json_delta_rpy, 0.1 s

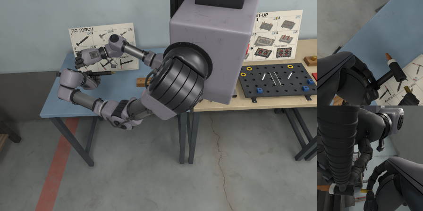R 681 -56 1136, 88 25 -40, -3 87 50, 0, tips 15 37 108, 21 52 110, 5 45 63, -12 43 56, -28 40 51. L 613 -59 1088, 28 -94 -20, 11 -17 98, 14, tips 15 -31 124, 22 -61 125, 5 -60 125, -12 -60 121, -30 -55 109. Base. Camera -70 531 1803, 29 -56 -78, -92 -38 -7

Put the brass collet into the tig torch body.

{"left": {"grip": 0.00}}
